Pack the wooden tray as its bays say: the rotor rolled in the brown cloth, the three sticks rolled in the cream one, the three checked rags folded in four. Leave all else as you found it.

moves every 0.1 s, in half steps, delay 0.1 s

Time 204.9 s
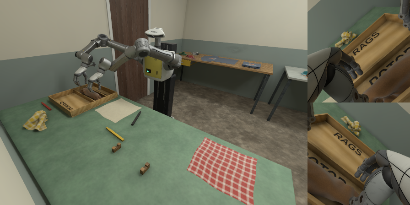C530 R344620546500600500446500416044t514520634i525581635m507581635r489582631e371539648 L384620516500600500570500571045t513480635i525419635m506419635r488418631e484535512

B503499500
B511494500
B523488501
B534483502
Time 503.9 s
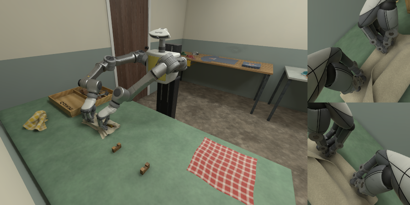C530 R403639437499600495476495403000t520558630i529558636m506547631r489551632e411572549 L429639422496600497580505560000t520442630i527439637m506453632r489447631e527550467

Rt501517490 Lt501482490
Rt501517490 Lt501483490m499503499
Rt501517490 Lt501483490
Rt501517490 Lt501483490
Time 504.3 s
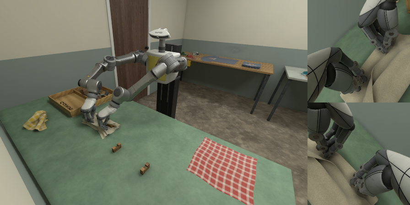C530 R403639437499600495476495403000t520558630i529558636m506547631r489551632e411572549 L429639422496600497580505560000t520441630i529441636m506454632r488449631e527550467

Rt501517490 Lt501483491
Rt501517490 Lt501483491
Rt501517490 Lt501483491
Rt501517490 Lt501483491
Rt501517490 Lt501483490
Rt501517490 Lt501483490
Rt501517490 Lt501483490
Rt501517490 Lt501483491
Rt501517490 Lt501483491
Rt501517490 Lt501483490
Rt501517490 Lt501483490
Rt501517490 Lt501483490
Rt501517490 Lt501483490
Rt501517490 Lt501483490
Rt501517490 Lt501483490
Rt501517490 Lt501483490
Rt501517490 Lt501483490
Rt501517490 Lt501483490
Rt501517490 Lt501483490
Rt501517490 Lt501483490
Rt501517490 Lt501483490
Rt501517490 Lt501483490
Rt501517490 Lt501483490
Rt501517490 Lt501483490
Rt501517490 Lt501483490
Rt501517490 Lt501483490
Rt501517490 Lt501483490
Rt501517490 Lt501483490
Rt501517490 Lt501483490
Rt501517490 Lt501483490
Rt501517490 Lt501483490
Rt501517490 Lt501483490
Rt501517490 Lt501483490
Rt501517490 Lt501483490
Rt501517490 Lt501483490
Rt501517490 Lt501483490
Rt501517490 Lt501483490
Rt501517490 Lt501483490
Rt501517490 Lt501483490
Rt501517490 Lt501483490
Rt501517490 Lt501483490
Rt501517490 Lt501483490
R502492504t501517490 L501494506t501483490
R501474508497504500500t501517490 L500474507500496500500t501483490
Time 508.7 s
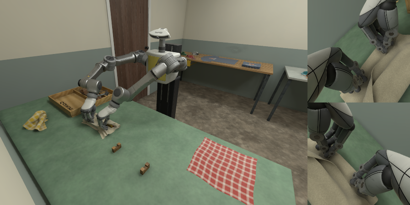C530 R403639437499600495476495403000t520558630i529558636m506547631r489551632e411572549 L429639422496600497580505560000t520441630i529441636m506455632r488449631e527550467

R499458512494508501500t501516491m500499500 L497458510t501483490
R495458514494508501500t500508496i493486494m500503501r500503500 L496460512500496500500t501483490
R492472514496508502500t498495502i495492497m501507503r500505500 L498474516500494500500t501483490
R486486512499510502500t497484504i496502499m501512503r500508500 L505490526t498509503i495506498m501492503r500496500
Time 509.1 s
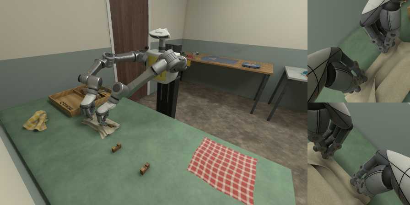C530 R402632438498600492471492405000t520557630i528559637m506548632r489553631e408566551 L429632424496600497578505562000t520441630i529441636m506455632r488449631e527545468

R480490513499512502500t498487504i497497499m501508503r500504500 L513496538500498500500
R477494513499512502500t497485504i499500499m500509503r500505500 L523500546500498500500t499503501i495509497m500494502e515490497
R476492514497512500500t498491502i499499499m500505502r500502500 L526498548500496500500t500490496i495515494m500499500
R480494513497512500500t499493500i499504499m500506500r500505500 L524498544t501487494i495517493m500501499
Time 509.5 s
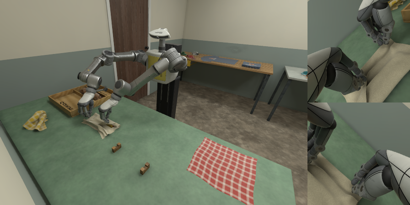C530 R398631440496600491463490408000t517543635i526559636m506559635r489560631e407562553 L431632431496600497576505564000t520444631i527440637m506451633r488445631e531543467

R485496509500510500500t500499500i499501500m500501500r500501500 L520500536501498498500t500490495i495516494m500501500
R492500504500506500500t499497500i500504500m500503500r500503500 L514508524t500494497i495514495m500499501
R495500504500504500500m500502500 L509514515t499496498i494513495m500498501
Rt499495500i500506500m500506500r500506500 L506520512t499496498i495513495
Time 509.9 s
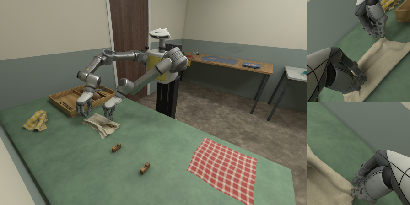C530 R394631441496599490457490410007t517539635i525562635m506562635r489563631e406561553 L435633438496600497575505566000t520443631i528440637m506451633r488445631e535542466

R500496503500502500500t499492500i500508500m500508500r500508500 L504522508t500494498i495514495
Rt498490500i500510500m500510500r500510500 Lt500491496i495516494m500499500
R500498503t498489499i500510500m500510500r500510500 Lt500493496i495515494
Rt498490499i500509500m500510500r500510500 Lt500495498i495514495m500499501
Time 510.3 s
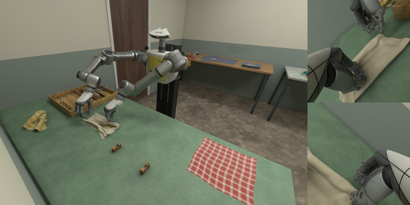C530 R394631441496599491456490411027t515529635i525573635m506572635r489573631e407561553 L435636439497600497575505565000t520443631i528439637m506451632r488445631e536545465

Rt499494500m500506500r500506500 Lt500491496i495516494m500500501
Lt500488494i495518493m500501500
Lt499497498i496513495m500498501
Lt499499499i495511496m500497501
Lt500493497i494514494m500498500
Lt501484492i494519492m500501499
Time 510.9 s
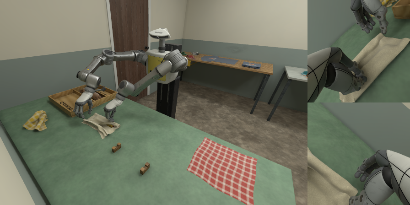C530 R394631441496599491456490411042t514521634i525580635m507580635r489581631e407561553 L435636439497600497575505565000t520444631i527440637m506451632r488445631e536545465

Lt501482491i495521491m500502499
Lt501484492
Lt500489494i493517493m500500501
Lt499495498i492508497m500498501
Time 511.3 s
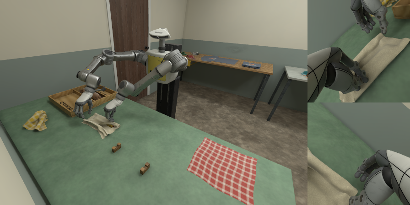C530 R394631441496599491456490411042t514521634i525580635m507580635r489581631e407561553 L435636439497600497575505565000t520441630i531445635m506452632r488445631e536545465

Lt499495498i493509496
Lt500494497i495514494
Lt500494497i495514494
Lt500492496i494516494m501500500
L502498497500498500500t500488494i494517493m500501499
L505498486500496500500t500490495m500501500
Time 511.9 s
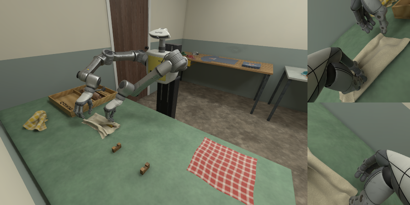C530 R394631441496599491456490411042t514521634i525580635m507580635r489581631e407561553 L435636439497600497575505565000t520442630i528440637m506451632r488445631e536545465

L508498483500496500500t500492496i494516494
L508498483500496500500t500492496
L506498482499496502500t501482490i492520491m500506498r500504500
L506498482499496502500t501482490i493522491
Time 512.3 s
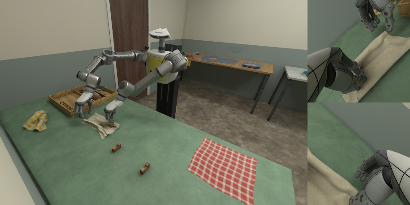C530 R394631441496599491456490411042t514521634i525580635m507580635r489581631e407561553 L437636435497600497574504568000t520442630i528440637m506451633r488445631e536545465

L506498482500496500500t501481490i495524490m499505498
L505498481498496499500t502480489e486500505
L503498482498494499500t502480489
L501498483500494500500t501482490i491521491
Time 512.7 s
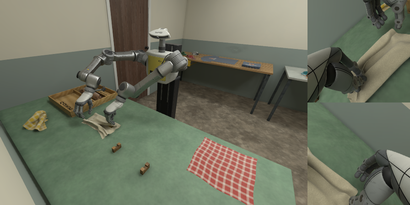C530 R394631441496599491456490411042t514521634i525580635m507580635r489581631e407561553 L438637431497600497572505570000t520442630i530440637m506455632r488449631e536545465

L503500482500496500500t501482490i491519491
L503500482500496500500t501484491i490516493
L502500481499494502500t501485491
L502500481499494502500t501485491i491517492
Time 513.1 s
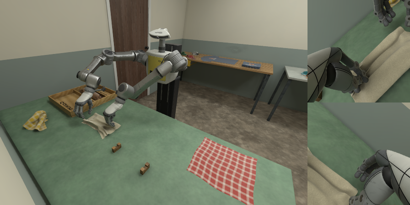C530 R394631441496599491456490411042t514521634i525580635m507580635r489581631e407561553 L438637426497600497569504572000t521439629i530444636m505456631r488449631e535546465

L500500480500494500500t501485491i493522491
L499502482t501484491i494524490
L498504483498496499500t501483490i496527489
L499504482498494499500t501482490
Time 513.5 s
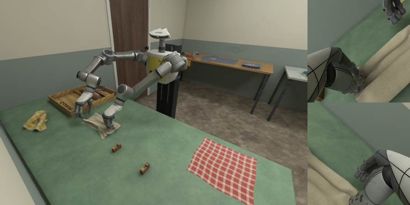C530 R394631441496599491456490411042t514521634i525580635m507580635r489581631e407561553 L438637422497600497566504575000t520442630i522435638m505457631r488449631e534547465

L498504483499494502500t500488494i493521492m500498501
L497504488499496502500t501484492i491519492m500500501
L497500490t500489494i492517493m500497501r500498500
L498492493t499499499i495514495m500494502
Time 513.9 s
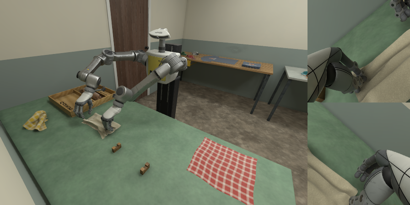C530 R394631441496599491456490411042t514521634i525580635m507580635r489581631e407561553 L437639418497600497563505577000t520441630i528439637m505456631r488449631e532549465

L496484495497498500500t497513503i498505498m501491502r500494500
L497478498t497514504i498505498m500491504r500497500e487492507
L498474499499500502500t498513504i498502499m501491503r500495500e490488507
L500470500t498513503i499498499m501492502r500493500
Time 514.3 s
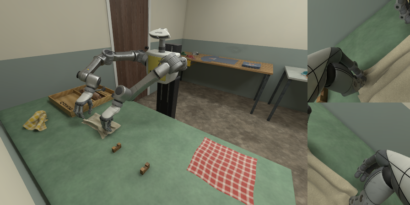C530 R394631441496599491456490411042t514521634i525580635m507580635r489581631e407561553 L436636416497600496563506578000t519448632i527440637m506450633r488444631e531548466

L499476502t498513501i500494499m501487502r500492500
L500488503t498511500i499490499m500488500r500491500
Lt498511500i499490500m500487500r500491500
Lm500492500r500492500
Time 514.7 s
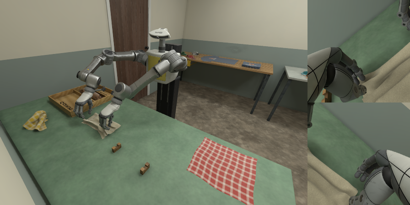C530 R394631441496599491456490411042t514521634i525580635m507580635r489581631e407561553 L436632416496600495563506578013t516464634i525435635m507436635r488435631e531545466

hold
Rt500502500r500499500
R501500496502502501500t501504500i500497500m500496500r500496500 L495500496
R499506484503504500500t501506499i500498500m500499500r500494500 L487506487502502497500
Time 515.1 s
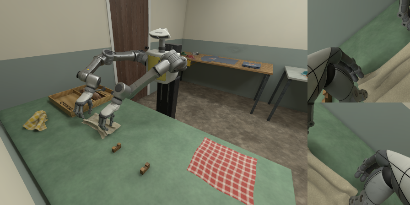C530 R394631441496599491456490411042t514522634i525580635m507580635r489580631e407561553 L436632415496600495563506578027t515471634i525428636m507428635r488427631e531545466

R500510480503504500500t500501500i500501500r500499500 L482512484505502494500
R499512482503504500500t500502500i500498500m500498500r500498500 L484512485506502495500
R500510490501502498500t500503500i500496500m500495500r500496500 L490510493
R503510500501502498500t501504500r500495500 L498510499501500498500
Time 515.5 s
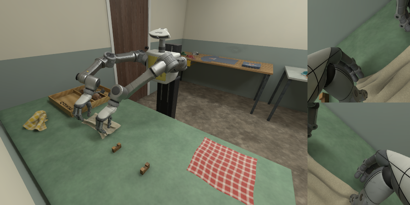C530 R393633437496600493454492412037t514525634i525578635m507578635r489577631e412566548 L433635412499600499564501577027t515471634i525428636m507428635r488427631e525549468

R502512504t501504500i500496500m500495500 L500512503
R502512504i500496500 L500512503
R502514504t500503500i500499500m500499500r500499500 L502514501e488516503
R503514502t500499500 L502516501e485516503
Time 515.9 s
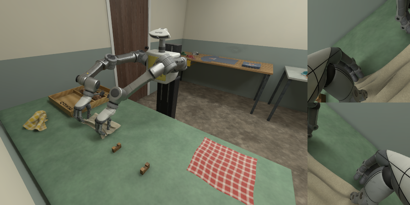C530 R393636436497600494453494412026t515530634i525572635m506572635r489572631e413569547 L432638412500600500564500577027t515471634i525428636m507428635r488427631e523551468

R502516504t500501500i500499500m500499500 L500516503
R502516504t500508498i499495499m500497499 L502516504
R501510506t500499500i500501500m500499500r500498500 L502510504
R502502504t500498500i500500501r500501500
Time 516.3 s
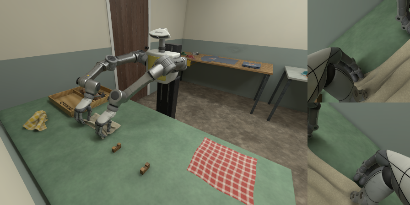C530 R393640436497600494453493412021t516533634i525570635m506570635r489571631e414571546 L432641411500600500564500577027t515471634i525428635m507428635r488427631e522553468

Rt499496501r500501500 Li500499500
Ri500499500r500501500
R502498504
Ri500498500r500499500 Lt500499500m500501500
Rt501504500i500495500m500496500r500496500 Lt501495500i500504500m500504500r500504500
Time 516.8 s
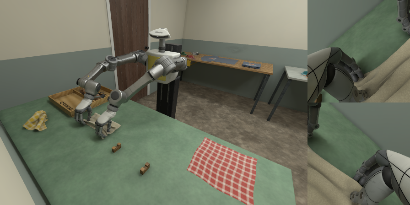C530 R393640436497600494453493412024t515531634i525570635m506570635r489571631e414572546 L432641411500600500564500577027t515471634i525428635m507428635r488427631e522553468

Rt501505500m500495500r500495500 Lm500505500r500505500
Rt501505500i500495500m500495500r500495500 Lt501495500i500505500m500505500r500505500
Rt501504500m500496500r500496500 Lt501495500i500505500m500505500r500505500
Rt500505499i500497499m500499500r500494500 Lt501495500i500505500m500504500r500504500
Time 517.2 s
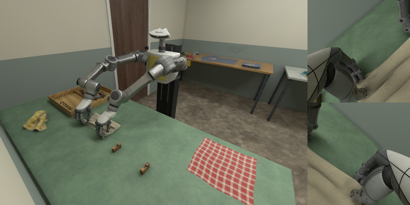C530 R393640436497600494453493412013t516536634i525565636m506565635r489566631e414572546 L432641411500600500564500577018t516467634i525433635m507433635r488433631e522553468

Rt501515495i499491497m500496498r500494500 Lt500497499i500501500m500501500r500504500
Rt502521492i498488495m500494497r500495500 Lt501486496i499507498m500504499r500506500
Rt501514495i499492497m500495498 Lt502476491i498513495m500507497
Rt500509497i499494498m500498500 Lt502479492
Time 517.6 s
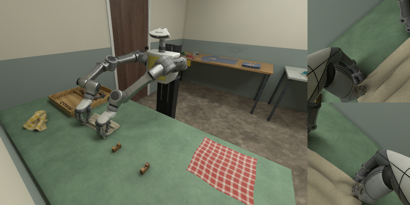C530 R393640436497600494453493412000t518545632i524559634m507561633r489559632e414572546 L432641411500600500564500577003t517458633i524439634m507438634r488439631e522553468

Rt500508497i500495498r500499500 Lt501487495i499508497r500502500
Rt500506498i500495499r500499500 Lt500490496i500506498m499503499
Rt499502499i500497499m500499500r500499500 Lt500492497i500505498
Rt499499500i499498500m500500501r500499500 Lt500495499i500504499m500502500
Rt499499501 Lt500496499i499503499
Rt500508497i499495498m500498499 Lt501487495i499508497m500505498r500501500
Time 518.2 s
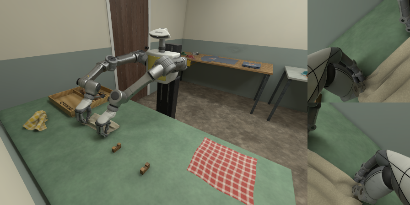C530 R393640436497600494453493412000t517543633i524559635m507561635r489557632e414572546 L432641411500600500564500577000t518456632i525440634m507439635r488442631e522553468

Rt502519492i498489495m500494497r500499500 Lt502477490i498514495m499508497
Rt503525488i498485493m499493496 Lt502476489i498514494
Rt502524489i498485494 Lt502476489
Rt502524489 L502504504t502476489i497515494m500508497r500501500
Rt502523489m500494498 Lt502476489
Rt502524489i497484493r500499500 Lt502476489r500501500
Rt502524488 Lt503475488i497516493m500509496r500501500
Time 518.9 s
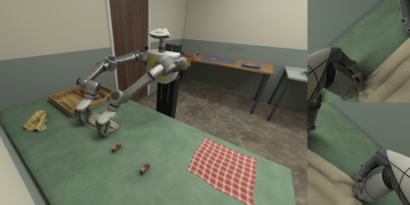C530 R393640436497600494453493412000t518546632i525559635m506558634r489556632e414572546 L432641411499600500564501577000t518455633i525441635m506440635r488444631e522553468

Rt502524488i497483493m500494497r500499500 Lt503475488r500501500
R502496504t502524488r500499500 L502500504t503475488
R502492504t502524488m500493497 L502494504t503475488r500501500
R501486506t502524488 L504488505t503475488
R502484507t502524488r500499500 L504484505t503475488
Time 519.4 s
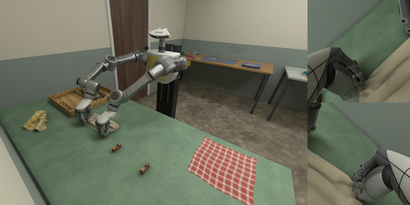C530 R393640436497600494453493412000t518546632i528558635m506558634r489555632e414572546 L432641411500600500564500577000t518454632i527441635m506441635r488445631e522553468

R504482508499500502500t502524488 L505478506497502500500t503475488
R505480509t502524488 L505476509495502504500t503475488
R506474512497500500500t502524488 L507474513494500505500t503475488e523498490
R509472515497500500500t502524488 L510474513496500505500t503475488e530504488
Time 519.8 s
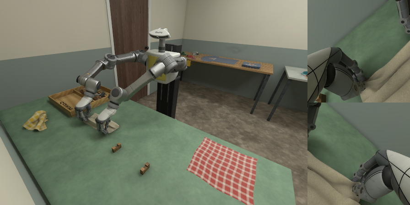C530 R394636437496600494453492412000t518546632i528558635m506558634r489554632e413568547 L432637412498600497564503576000t518454632i527441635m506441635r489445631e524550468

R509472517497500500500t502524488 L512474514496500505500t503475488e525498491
R509476517499500502500t502524488 L512474517496500505500t503475488e519490495
R509480517499500502500t502524488 L514480518495500504500t503475488e518490496
R511486519t502524488 L513488520495500504500t503475488
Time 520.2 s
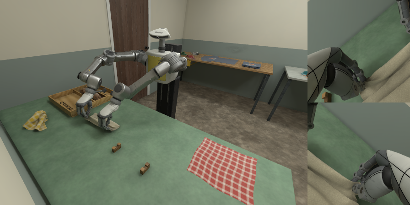C530 R395631440495600492453490412000t518546632i528558635m506558634r489554632e409561551 L435631415495600494564508576000t518454632i527441635m506441635r489445631e531548466

R513490520t502524488 L513492520t503475488
R514494524500500500500t502524488 L513492523t503475488
R516494525t502524488 L514494524t503475488
R518494526t502524488 L515494527t503475488
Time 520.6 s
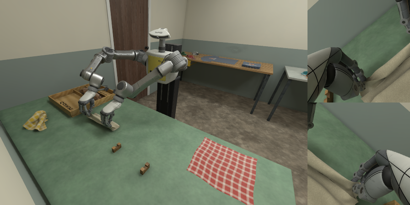C530 R398630443495599491453489413000t518546632i528558635m506558634r489554632e407556554 L437630418494599492564510576000t518454632i527441635m506441635r489445631e536546465

R515498527t502524488 L516496525t503475488
R514498524t502524488 L514498524t503475488
R514500524t502524488 L514502524t503475488
R514504524t502524488 L514504521t503475488
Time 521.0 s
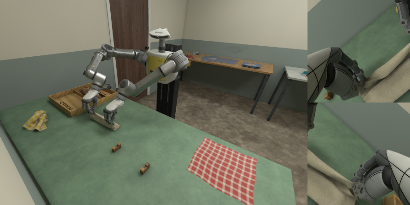C530 R401629448495599491453489412000t518546632i528558635m506558634r489554632e406551556 L440630423494599492564510576000t518454632i527441635m506441635r489445631e540545464

R513506523t502524488 L514506521t503475488e504502498
R514510521t502524488 L513510523t503475488e501502498
R513512523t502524488 L513512520t503475488
R513514523t502524488 L513514520t503475488
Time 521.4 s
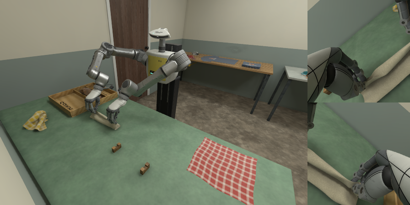C530 R404632452495599491453490412000t518546632i528558635m506558634r489554632e405548558 L443632428494599492564510576000t518454632i527441635m506441635r489445631e543544463

R511510516t502524488 L509510515t503475488
Rt502524488 Lt503475488
Rt502524488 Lt503475488
R500498503t502524488 Lt503475488
Rt502524488 Lt503475488
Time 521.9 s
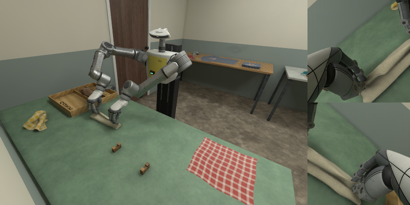C530 R405634455495599491453490412000t518546632i528558635m506558634r489554632e405547559 L444634430494599492564510576000t518454632i527441635m506441635r489445631e544546463

Rt502524488 Lt503475488
R502500507t502524488 L504500505t503475488
R505504509t502524488 L507504510t503475488
R507506510t502524488 L507506513t503475488
R507506510t502524488e505500496 L507506513t503475488
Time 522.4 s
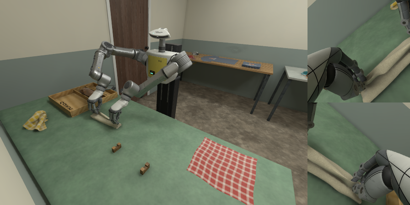C530 R406634456495599491453490412000t518546632i528558635m506558634r489554632e404547559 L445634431494599492564510576000t518454632i527441635m506441635r489445631e545546462

R506506512t502524488 L507506513t503475488
R507504513t502524488 L507506513t503475488
R504502511t502524488 L506504512t503475488
Rt502524488 Lt503475488
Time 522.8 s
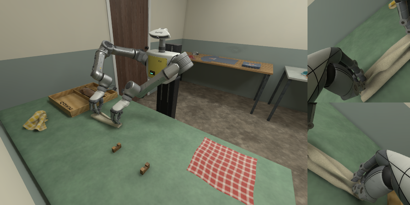C530 R407636457495599491453490412000t518546632i528558635m506558634r489554632e405545559 L446636433494599492564510576000t518454632i527441635m506441635r489445631e546547462

R500500503t502524488 Lt503475488
Rt502524488 Lt503475488
Rt502524488 Lt503475488
Rt502524488 Lt503475488
R502498504t502523489 Lt502476489i495515494
R502498507t501515494i495490496m500496498r500503500 L502498504t501485494i496510496m500506498r500498500
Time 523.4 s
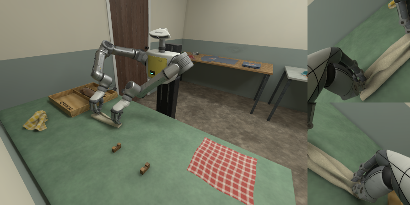C530 R407636457495599491453490412000t518546632i528558635m506558634r489554632e405545559 L447636433494599492564510576000t518454632i527441635m506441635r489445631e546547462

R502498507t499501500i497499499m500502500r500507500 L504498505t499499500i498502499m500499500r500494500
R502498507t498492502i498504500m500505501r500508500 L504496505t499507501i500498500m500496500r500492500
R504498505i499503500r500506500 L504496505t499507501m500497500
R504496505t498490502i499506501m500506501r500506500 L502496507t498510501i500495500m500495500r500494500
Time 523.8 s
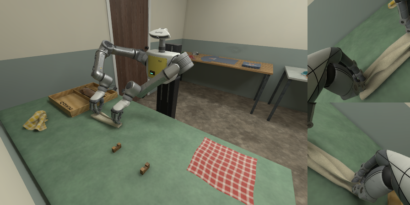C530 R407636458495599491453490412000t518544633i525560635m506560634r489560631e405545559 L447636434494599492564510576000t518456633i525439635m506439635r488440631e547547462

R505496506t499496501i500503501m500502501r500503500 L502498507t499505501i500497500m500498500r500497500
R504498508t499496500i500504500m500504500r500505500 L502498507t499504500i500495500m500496500r500496500
R502498507r500503500 L504498505r500497500
Li500498500
